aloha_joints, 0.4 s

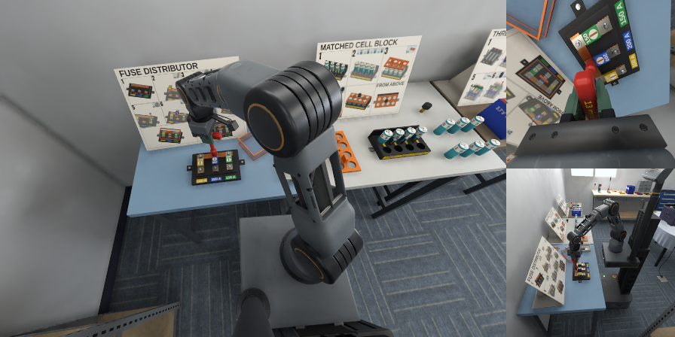R joints -37 25 96 0 59 142, 436 284 136, -1 0 -100, -97 26 1, 20. Torso joints 499. Base. Head -4 60. Camera 6 162 649, 50 -3 -87, -7 -100 0
[-0.645, 0.444, 1.678, 0.006, 1.027, 2.471, 0.21, 0.499, 0.000, 0.000, 0.000, -0.068, 1.048]

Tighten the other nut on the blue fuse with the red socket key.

[-0.647, 0.432, 1.669, -0.001, 1.046, 2.871, 0.00, 0.499, 0.000, 0.000, 0.000, -0.066, 1.047]
